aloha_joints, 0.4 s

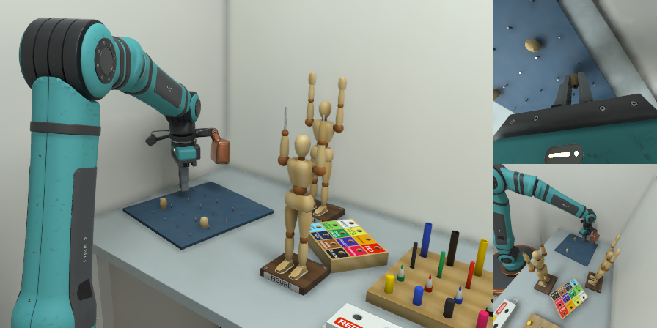R joints -29 11 104 0 65 59, 648 332 45, 0 0 -100, 50 87 0, 13. Camera -200 -627 577, 71 61 -34, 66 -75 2
[-0.514, 0.191, 1.821, 0.002, 1.130, 1.038, 0.12]

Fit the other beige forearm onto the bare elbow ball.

[-0.453, 0.102, 1.815, 0.002, 1.226, 0.977, 0.00]
